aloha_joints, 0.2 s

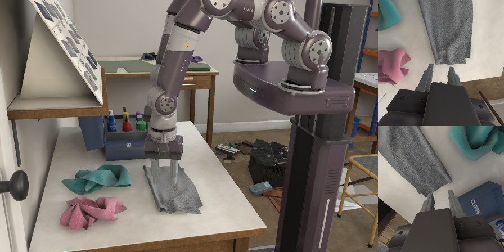R joints -25 53 10 99 -2 13 -41, 439 -12 101, 7 2 -100, 93 -36 6, 37. L joints 7 52 14 94 4 22 -121, 457 232 95, -4 -3 -100, -94 35 3, 38. Torso joints 792. Base. Camera 612 1099 574, -23 -91 -35, -97 23 3
[0.120, 0.915, 0.248, 1.645, 0.065, 0.379, -2.104, 0.40, -0.442, 0.920, 0.183, 1.730, -0.039, 0.233, -0.721, 0.39, 0.792, 0.000, 0.000, 0.000]

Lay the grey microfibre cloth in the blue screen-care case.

[0.091, 0.932, 0.246, 1.623, 0.085, 0.403, -2.232, 0.40, -0.480, 0.896, 0.215, 1.760, -0.138, 0.182, -0.446, 0.39, 0.792, 0.000, 0.000, 0.000]
